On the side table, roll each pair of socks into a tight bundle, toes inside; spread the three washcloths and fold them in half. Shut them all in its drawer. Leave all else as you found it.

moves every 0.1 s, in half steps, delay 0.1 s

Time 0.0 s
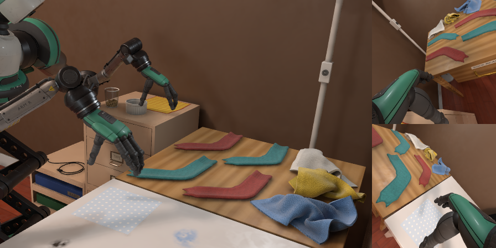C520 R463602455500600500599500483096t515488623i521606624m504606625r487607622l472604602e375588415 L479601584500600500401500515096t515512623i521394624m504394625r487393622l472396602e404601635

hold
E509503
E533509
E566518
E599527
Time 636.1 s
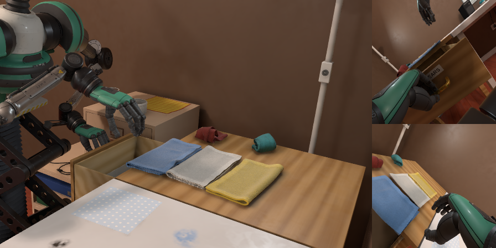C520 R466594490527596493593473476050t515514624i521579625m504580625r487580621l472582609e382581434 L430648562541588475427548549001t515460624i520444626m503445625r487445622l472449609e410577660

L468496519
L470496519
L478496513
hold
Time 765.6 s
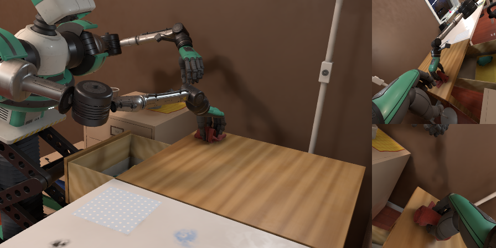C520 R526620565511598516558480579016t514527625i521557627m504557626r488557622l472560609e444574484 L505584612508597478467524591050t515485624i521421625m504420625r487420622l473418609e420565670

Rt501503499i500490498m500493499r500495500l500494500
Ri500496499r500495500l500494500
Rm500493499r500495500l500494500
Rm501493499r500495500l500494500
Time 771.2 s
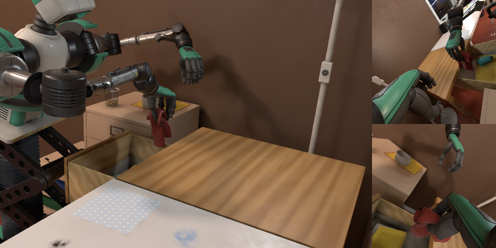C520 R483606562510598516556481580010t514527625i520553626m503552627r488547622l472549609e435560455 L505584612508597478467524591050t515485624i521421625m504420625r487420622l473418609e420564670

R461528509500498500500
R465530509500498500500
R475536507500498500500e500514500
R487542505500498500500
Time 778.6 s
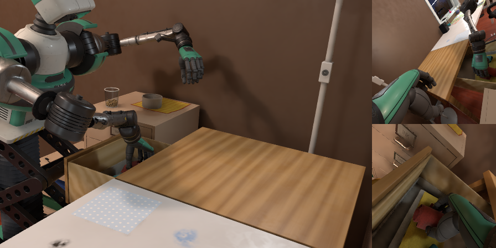C520 R464653555493599489553513584039t515520625i521574626m504575626r488575622l473576609e436577461 L505584612508597478467524591050t515485624i521421625m504420625r487420622l473418609e420564670

R503498504507500497500t500498500i500501500m500501500r500501500l500502500
R501498504507500495500t500493500i500506500m500506500r500506500l500506500
R501498504507500495500t500499500i500501500m500501500r500501500l500501500
R503498504507500497500t500494500i500506500m500506500r500506500l500506500
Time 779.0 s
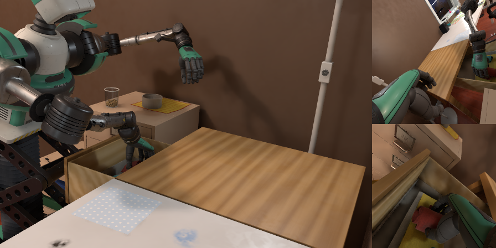C520 R465653556495600493553508584045t515517625i521577626m504577626r488577622l473580610e435578460 L505584612508597478467524591050t515485624i521421625m504420625r487420622l473418609e420564670

R503498504506500497500t500495500i500505500m500505500r500505500l500505500
R500498502504500497500
hold
hold
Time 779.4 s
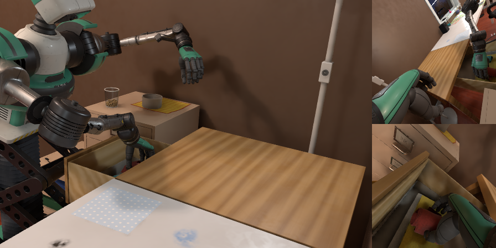C520 R465653557498600497553503585058t515510625i521583626m504584626r487584622l472586610e434579459 L505584612508597478467524591050t515485624i521421625m504420625r487420622l473418609e420564670

hold
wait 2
R500494502507500497500
R503488504515500491500
R502486502516500489500
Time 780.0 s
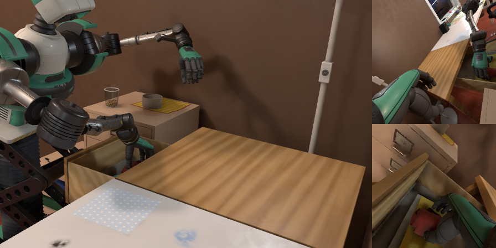C520 R465652557500600501553499585059t514510625i521583626m504584626r487584622l472586610e433580458 L505584613508597478467524591050t515485624i521421625m504420625r487420622l473418609e420564670

R500486502516500489500
R501488504517500491500
R501488504517500491500t501501500i500499500m500498500r500499500l500498500e483512483
R501490504513500491500t501505500m500499500r500495500l500494500
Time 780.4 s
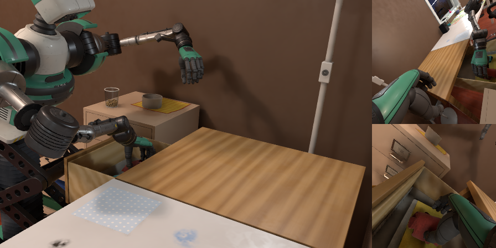C520 R466649559509599514553483583058t515510625i521583626m504584626r487584622l472586610e427584452 L505584612508597478467524591050t515485624i521421625m504420625r487420622l473418609e420564670

R501494504511500494500t500502500m500498500r500498500l500499500
R503496506509500494500t500502500r500496500l500497499
R503496506509500494500t500506499i500496499m500497499r500496500l500497499
R503496506509500494500t500499500i500501500m500499500r500499500l500499500
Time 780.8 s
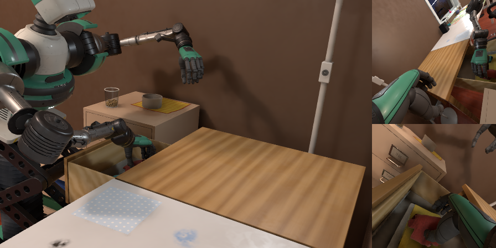C520 R467648560513597521552476582054t515513625i521582626m504582626r488580622l473581609e425586451 L505584612508597478467524591050t515485624i521421625m504420625r487420622l473418609e420564670

R503494506509500494500t500505500i500498500m500498500r500497500l500497500
R503494506509500494500t500499500i500498500m500498500r500501500l500501500
R503496506509500494500t500504500m500499500r500497500l500497500
R503498507509500496500t500499500m500498500r500501500l500501500
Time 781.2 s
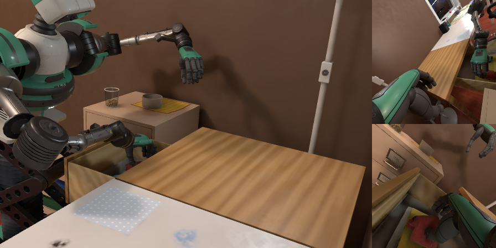C520 R468646561517594528550467580048t515516624i521579625m504579625r488578622l472580609e422590450 L505584612508597478467524591050t515485624i521421625m504420625r487420622l473418609e420564670

R503498507507500497500t500503500i500499500m500499500r500496500l500496500
R503500506506500497500t500508499i500496500m500498500
R503500506505500495500t499500500i501500500m499500500r500498500l500498500
R503500507505500495500t500504500i500497500m500498500r500497500l500497500
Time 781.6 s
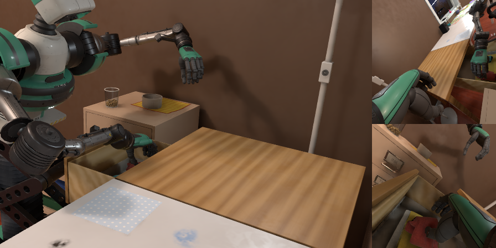C520 R469646563519593532550463578041t515521624i521577625m504578625r488574622l472576609e421592450 L505584612508597478467524591050t515485624i521421625m504420625r487420622l473418609e420564670

R503500507506500497500t500499500i500498500m500498500r500500499l500501500
R503500507507500497500t500502500i500499500m500499500r500498500l500498500
R503498507507500497500t500507499i500496500m500498500r500498500l500498500
R503500506506500497500t500499500i500499500m500499500r500499500l500499500
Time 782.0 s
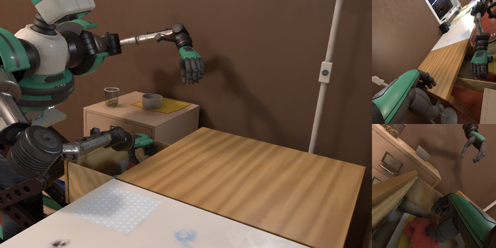C520 R470646564522591536548458577039t515521624i521575625m504576625r488573622l472575609e419595451 L505584612508597478467524591050t515485624i521421625m504420625r487420622l473418609e420564670

R503500506505500495500t500504500i500497500m500498500r500497500l500497500
Rt500497500i500499500m500497500r500501500l500501500
Rt500498500
hold
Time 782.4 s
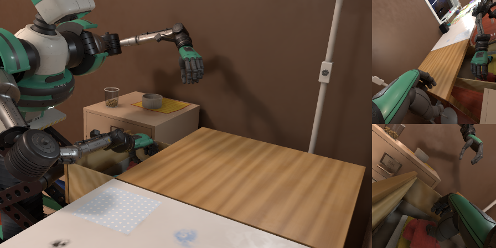C520 R470646565524589539547454575035t515523624i521572625m504573625r488572622l472574609e417598451 L505584612508597478467524591050t515485624i521421625m504420625r487420622l473418609e420564670

hold
hold
R500490500
R500484500r500499500l500499500
R502480502r500499500l501500500
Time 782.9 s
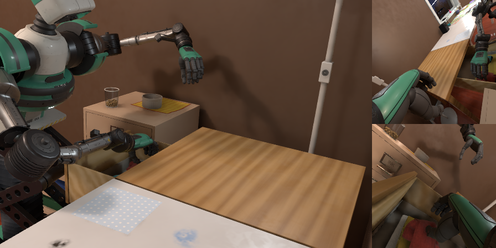C520 R470646565524589539547454575036t515522624i521572625m504572625r488573622l472575609e417598451 L505584612508597478467524591050t515485624i521421625m504420625r487420622l473418609e420564670

R500480502l500499500
R500480500498500502500l500501500
R500478498r500501500
R496464491494504503500
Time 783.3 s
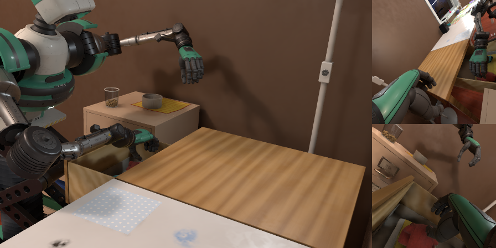C520 R471642565524589538548455575036t515522624i521572625m504572625r488572622l472574609e419595451 L505584612508597478467524591050t515485624i521421625m504420625r487420622l473418609e420564670

R494450481491510506500t500499500i500501500m500501500r500502500l500501500
R493442475489512508500l500501500
R493440475489512508500t500498500i500502500m500502500r500502500l500502500e513456483
R493442475489512508500e513454485
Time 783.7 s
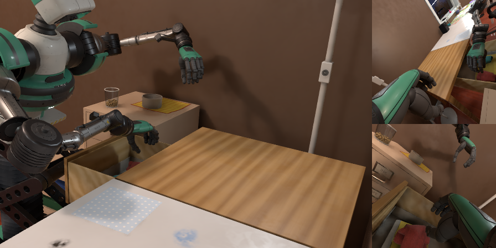C520 R469630561522593531555462575037t515521624i521573625m504573625r488574622l472576609e421587447 L505584612508597478467524591050t515485624i521421625m504420625r487420622l473418609e420564670

R494446477489512508500e512460490
R495466487493508505500e507476495
Re504492499
hold
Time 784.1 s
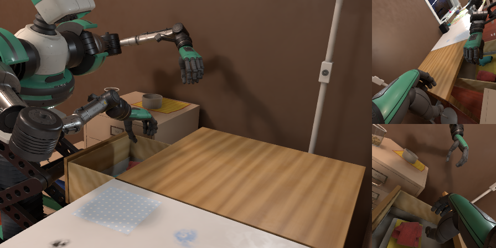C520 R468622557519595524561469573040t515520624i521574625m504574625r488575622l472577609e422582445 L505584612508597478467524591050t515485624i521421625m504420625r487420622l473418609e420564670

hold
hold
hold
R503478475498508500500t500499500i500501500m500501500r500501500l500501500
R508456448496516503500t500498500i500502500m500502500r500502500l500502500
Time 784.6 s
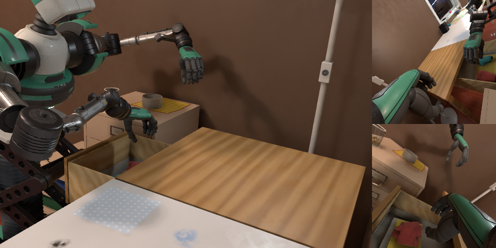C520 R468622557519595524561469573040t515520624i521574625m504574625r488575622l472577609e423582445 L505584612508597478467524591050t515485624i521421625m504420625r487420622l473418609e420564670

R508448437495518505500
R508450437495518505500t500498500
R509450439495518505500i500501500m500501500r500501500l500501500
R509452439497518505500r500501500e474458468
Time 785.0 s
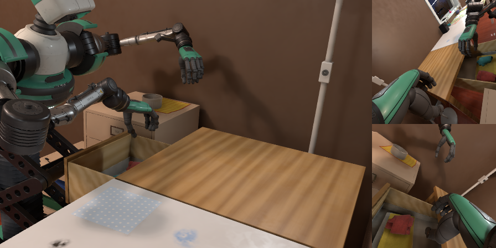C520 R470612545519596518571473565043t515518624i521576625m504576625r487577622l472579609e418575438 L505584612508597478467524591050t515485624i521421625m504420625r487420622l473418609e420564670

R506466434496518503500e463466466
R505482428498520502500t501499500i500501500m500501500r500501500l500501500e451482465
R502490426500520502500e445486468
R502492426498518502500
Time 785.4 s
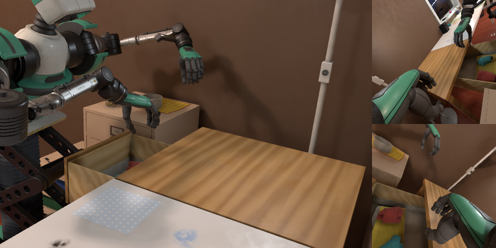C520 R471604530520597514580476555045t515517624i521577625m504577625r487578622l472580609e410568431 L505584612508597477467524591050t515485624i521421625m504420625r487420622l473418609e420564670

R505490428498518502500
R503492428498518502500t500499500i500501500m500501500r500501500l500501500
R502492426498518500500
R502492426500518500500t500499500
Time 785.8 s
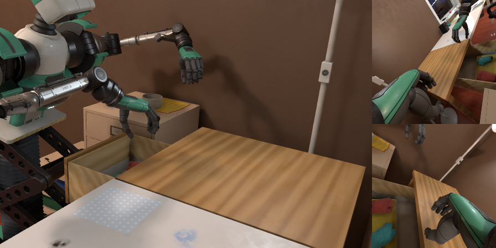C520 R472603514520597511587477544046t515516624i521578625m504578625r487578622l472580609e397565425 L505584612508597478467524591050t515485624i521421625m504420625r487420622l473418609e420564670

R502492426500520502500
R503492428498520502500t500499500i500501500r500501500
R505490428498518502500
R504490426498518500500t500499500m500501500l500501500
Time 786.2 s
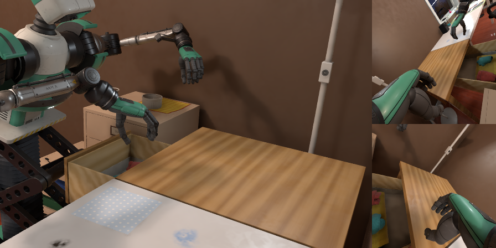C520 R472601498520598508593478531048t515516624i521578625m504578625r487579622l472581609e385563421 L505584612508597478467524591050t515485624i521421625m504420625r487420622l473418609e420564670

R502492426498518500500
R501492433498518502500
R502494457
R501498485500504500500
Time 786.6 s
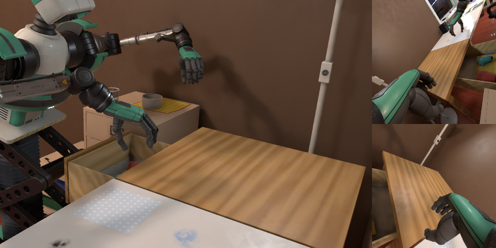C520 R473599481520598504596480517049t515515624i521579625m504579625r487579622l472582609e374561420 L505584612508597478467524591050t515485624i521421625m504420625r487420622l473418609e420564670

hold
hold
R500500500
R500502500e500492500 L500500500
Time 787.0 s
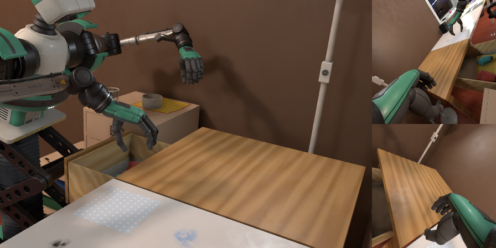C520 R473599481520598504596479517049t515515624i521579625m504579625r487579622l472582609e374561420 L505584612508597478467524591050t515485624i521421625m504420625r487420622l473418609e420564670

Re498488500
hold
Re498484502 Le496484501
Re499478504 L500504500e494476503
